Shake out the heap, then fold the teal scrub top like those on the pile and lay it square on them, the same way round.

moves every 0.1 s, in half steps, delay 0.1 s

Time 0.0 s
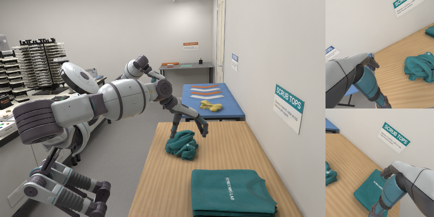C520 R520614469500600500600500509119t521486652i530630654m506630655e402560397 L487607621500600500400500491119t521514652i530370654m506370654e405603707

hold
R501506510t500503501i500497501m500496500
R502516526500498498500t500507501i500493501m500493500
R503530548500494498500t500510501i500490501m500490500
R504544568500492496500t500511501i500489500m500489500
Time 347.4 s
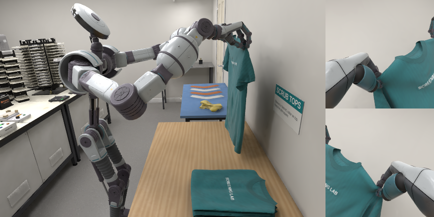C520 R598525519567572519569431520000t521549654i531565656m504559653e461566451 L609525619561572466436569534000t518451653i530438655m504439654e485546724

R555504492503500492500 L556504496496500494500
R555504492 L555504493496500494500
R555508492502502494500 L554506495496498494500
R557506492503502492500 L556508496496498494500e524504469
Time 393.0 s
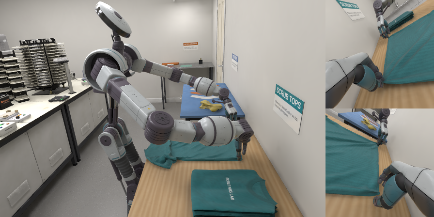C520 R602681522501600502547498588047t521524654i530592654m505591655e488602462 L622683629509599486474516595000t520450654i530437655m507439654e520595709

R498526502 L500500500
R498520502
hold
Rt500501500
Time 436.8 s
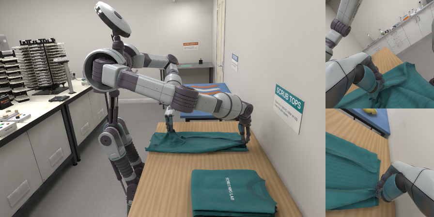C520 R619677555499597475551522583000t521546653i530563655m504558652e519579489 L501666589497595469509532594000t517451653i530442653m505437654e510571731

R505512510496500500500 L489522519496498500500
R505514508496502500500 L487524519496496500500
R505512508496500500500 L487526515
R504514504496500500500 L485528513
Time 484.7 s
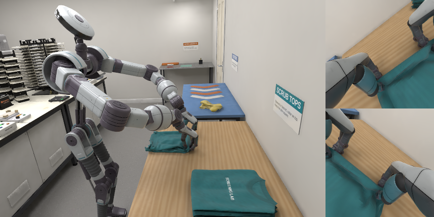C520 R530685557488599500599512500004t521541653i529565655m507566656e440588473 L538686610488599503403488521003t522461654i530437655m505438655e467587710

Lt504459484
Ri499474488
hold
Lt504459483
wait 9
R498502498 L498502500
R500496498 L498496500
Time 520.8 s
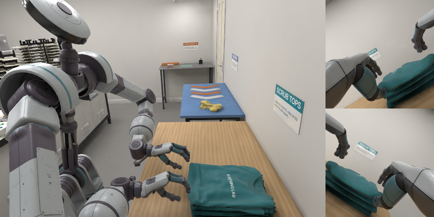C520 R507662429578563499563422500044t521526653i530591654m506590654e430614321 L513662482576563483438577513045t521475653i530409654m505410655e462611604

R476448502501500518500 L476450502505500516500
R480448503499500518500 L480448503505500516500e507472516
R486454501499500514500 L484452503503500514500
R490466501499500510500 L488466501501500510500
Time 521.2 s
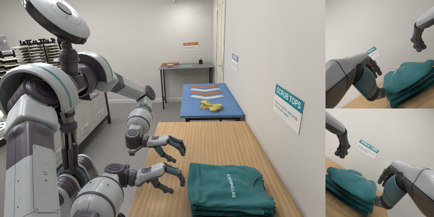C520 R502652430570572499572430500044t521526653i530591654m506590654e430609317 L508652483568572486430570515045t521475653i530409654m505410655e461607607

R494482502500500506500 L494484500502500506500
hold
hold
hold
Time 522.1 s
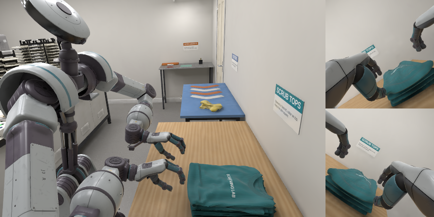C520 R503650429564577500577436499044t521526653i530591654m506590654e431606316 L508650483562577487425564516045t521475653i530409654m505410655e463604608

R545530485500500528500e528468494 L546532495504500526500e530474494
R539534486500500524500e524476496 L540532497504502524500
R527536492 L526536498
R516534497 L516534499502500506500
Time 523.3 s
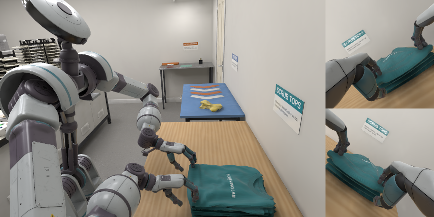C520 R513669426547588499588453499044t521526653i530591654m506590654e436605317 L519669482546588490414547518045t521475653i530409654m505410655e468603605

R496520502e498508502 L498518500
R496516502e498506502 L498516500
R498512500e498504502 L496514500
R498510500e498502500 L498510500
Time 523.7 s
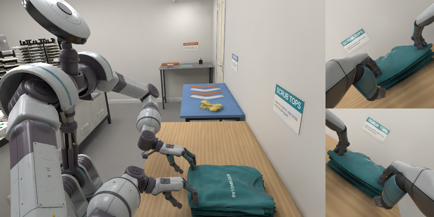C520 R512672426547588500588453499044t521526653i530591654m506590654e436606318 L519672482546588490414547518045t521475653i530409654m505410655e468604604

Re500502500 L498506500i500501500
Ri500499500 Lm501501500
Ri500499501 Li500502501
hold
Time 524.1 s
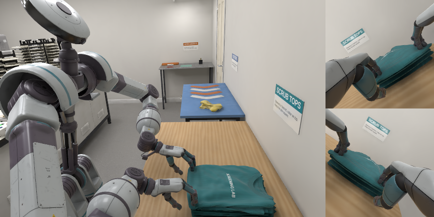C520 R512673426547588500588453499045t521526653i530591654m506591654e435606318 L518674482546588490414547518045t521475653i530409654m506409655e468605604

Ri501498501
Rm500500501
hold
R502500500 L502498500i500501499
R502496500i500499499 L502494500
R502488500m500499500 L500488500m499501499
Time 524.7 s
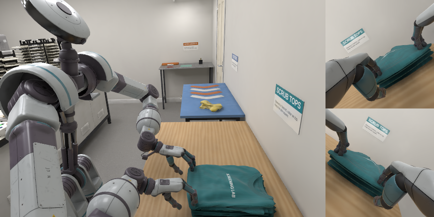C520 R512673426547588500588453499044t521526653i530590655m506591655e435606318 L518673482546588490414547519044t521474653i530410655m506410655e468605604

R500480502 L500482500
R500476502 L498476498m499500500
R500476502i499501500m500501499 L498474498t500501500i500498500m500498500
R502474500t500496500i499505500m500504499 L500472498t500505500i500495500m500494500
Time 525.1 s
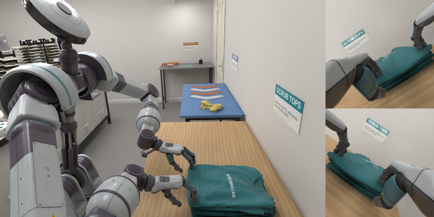C520 R512669427547588499588453499043t521526653i530589654m506590655e435605318 L518670482546588490414547518044t521474653i530411654m505410654e468604604

R504470500t500493500i500508500m500508500e508484493 L504470500500500502500t500508500i500491500m500491500
R506462498500500504500t500490500i500511500m500510500 L506464500502500504500t500510500i500489500m500490500
R506458498500500506500t500488500i500511500m500511500 L508458503502500506500t500511500i500489500m500489500e514474505
R508454497500500506500t500488500i500511500m500511500 L510454503502500506500t500511500i500490500m500490500e516470507
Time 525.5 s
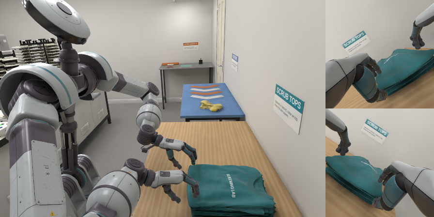C520 R513663426545589499589455500060t521518653i530599654m506599654e437603317 L519663482544589491413545519062t521483653i530400654m505401654e468601605

R508454497502500506500i500508500m500508500 L510454503502500506500i500493500e514470507
R510454495502500506500 L508454501502500506500e512472505
R508452497500500506500t501501500i500499500m500499500 L508452501502500506500t500499500i500501500m500501500
R508452495500500506500t501498500i500501500m500501500 L510454503502500506500t500502500i500499500m500498500
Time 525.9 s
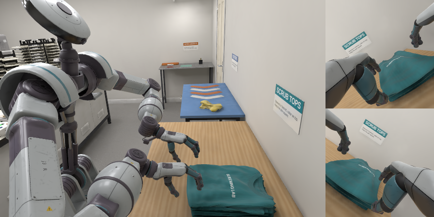C520 R514653426542591500591458499079t521509653i530608655m506608654e438597315 L520653482540591491411541519079t521492653i530392654m505392654e471596607

R508452497499500508500t500495500i500505500m500505500 L510452503502500506500t500505500i500495500m500495500
R510448493499500508500t500491500i500509500m500509500e515464491 L512448505502500506500t500509500i500491500m500491500
R510446493499500508500t500489500i500511500m500511500e515462491 L512446505501500508500t500511500i500489500m500489500
R511444491499500508500t500488500i500511500m500511500e513462489 L512446507501500508500t500511500i500489500m501489500
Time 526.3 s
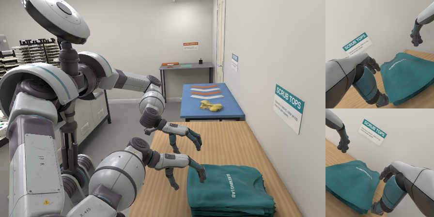C520 R516643425537593500593463499090t521503653i530614655m506614655e441592313 L522643483536593492409537519091t521497653i530386655m505386654e473590608

R510446493499500508500t500489500i500511500m500511500e511464491 L512446505501502508500t501511500i500493501m501489501
R510446493499500508500t500490499i500510499m500511500e512466493 L512446505503502508500t501511499i500493500m500489500
R512442493501500508500t500493499m500508500e510462493 L514442505504500506500i500494499m500492500
R510448493501500508500e510464493 L512448507501500508500i500494499
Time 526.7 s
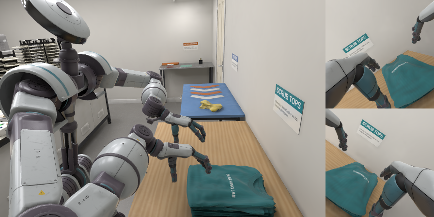C520 R518632423532595500595468500118t521489653i530628654m506627655e443584311 L524632484531595493407532520118t522512652i530375655m506372655e475582609

R513444491499500508500 L514446507501500508500
R510452493500500506500 L512452505502500506500
R508462495500500506500 L508464503502500504500e512472499
R504480496 L504480502e508480499
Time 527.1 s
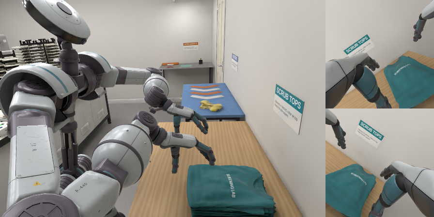C520 R520622422527596500596473500119t521486651i530629654m506630655e445577310 L527622485526596494406527521119t522514652i530371654m506370654e477576610

R502490498 L502490500500500502500e504490500
Le500500498
hold
hold
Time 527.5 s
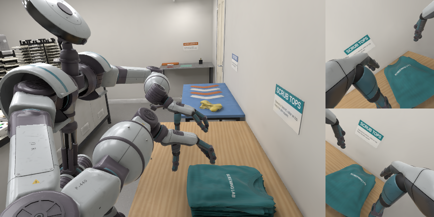C520 R520620421526597500597474500119t521486651i530629654m506630655e446576310 L527620485525597494406526520119t522514652i530371654m506370654e478573610

hold
hold
hold
hold
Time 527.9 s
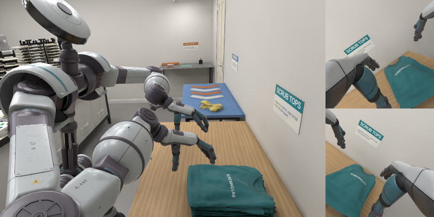C520 R520620421526597500597474500119t521486651i530629654m506630655e446575310 L527620485525597494406526520119t522514652i530371654m506370654e478573610

hold
hold
hold
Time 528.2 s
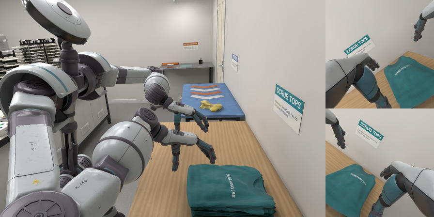C520 R520620421526597500597474500119t521486651i530629654m506630655e446575310 L527620485525597494406526520119t522514652i530371654m506370654e478573610

hold
hold
hold
hold
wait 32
done
